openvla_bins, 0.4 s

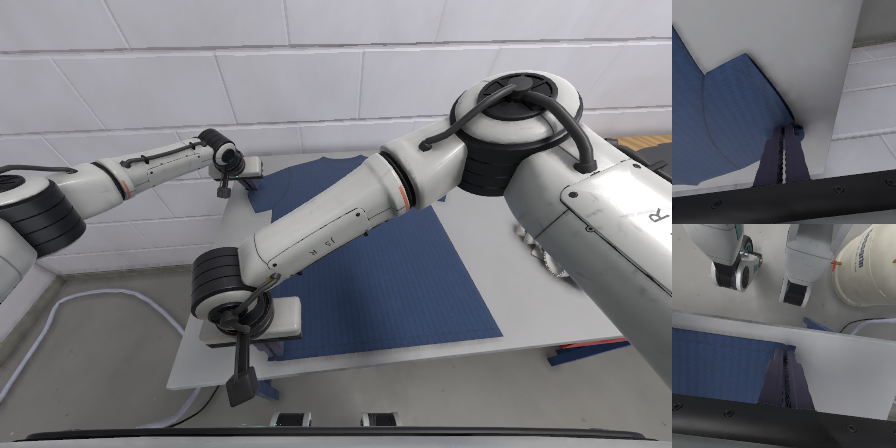R -116 235 427, 0 67 74, -100 7 -7, 4. L -276 -126 746, -5 16 99, -99 8 -6, 5. Base. Head 0 48. Camera 1289, 0 -67 -74

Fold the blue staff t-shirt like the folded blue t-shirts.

128 127 127 128 128 128 3 128 124 124 128 128 129 0 128 128 128 128 128
